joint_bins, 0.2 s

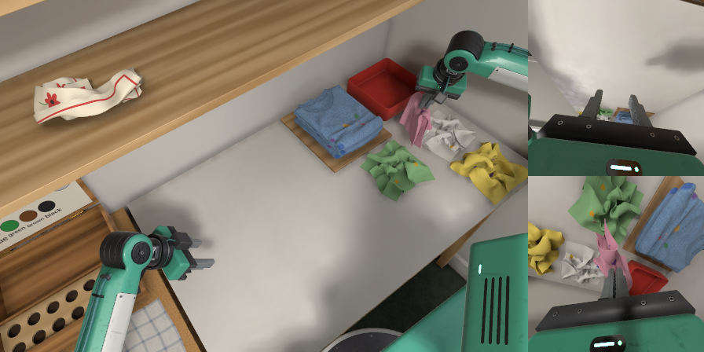R joints 133 71 -121 104 96 -86 78, 561 -466 190, 22 -4 -97, 73 67 14, 2. L joints 78 66 -63 110 115 -81 -42, 527 262 160, 2 -57 -82, 100 5 -1, 50. Torso joints 474. Base. Camera 134 279 938, 52 -26 -81, -53 -84 -7

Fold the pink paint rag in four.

125 124 132 134 137 124 117 2 128 128 128 128 128 128 128 115 128 128 128 128
